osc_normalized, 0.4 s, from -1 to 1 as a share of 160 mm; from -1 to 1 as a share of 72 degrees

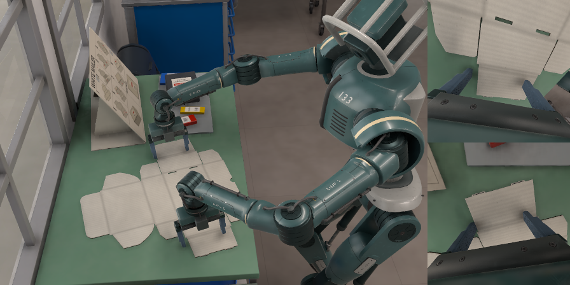R 622 -185 866, -6 -1 -100, -97 -24 6, 102. L 523 204 868, -9 -3 -100, -96 -26 10, 110. Base. Camera 500 1213 2044, -1 -77 -64, -100 5 -3

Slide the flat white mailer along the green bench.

[-0.273, -0.031, 0.001, -0.004, 0.020, -0.061, -0.69, -0.106, 0.007, -0.004, 0.001, 0.003, -0.069, -1.00, 0.002, 0.000, 0.000]
